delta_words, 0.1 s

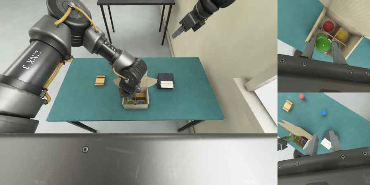R 186 292 494, -35 87 35, 70 -1 71, 30. L -59 565 309, -11 96 27, 94 0 35, 42. Base. Head 0 60. Camera 716, 0 87 50, 100 0 0

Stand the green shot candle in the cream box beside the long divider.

R right 0 L left 1 down 5 tipaway 0 close 8
